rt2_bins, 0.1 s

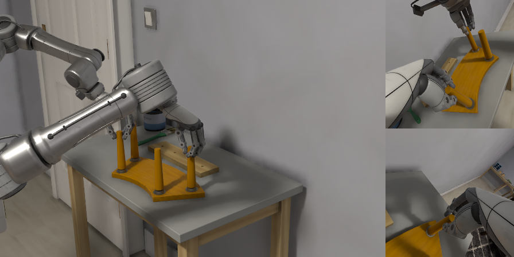R 665 -161 147, 0 1 -100, 41 -91 -1, 15, tips 16 38 134, 25 69 136, 6 69 136, -11 62 132. L 565 92 147, 1 0 -100, -87 50 -1, 15, tips 16 -35 133, 25 -67 135, 7 -66 135, -11 -61 132. Base. Camera -196 -1369 745, 55 76 -34, 81 -59 -2

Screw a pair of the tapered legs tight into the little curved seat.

0 128 127 128 127 128 141 218 128 127 128 128 128 128 128 128 128 128 129 128 128 128 128 128 128 142 217 128 128 128 128 127 128 128 128 128 128 127 128 128 128 128
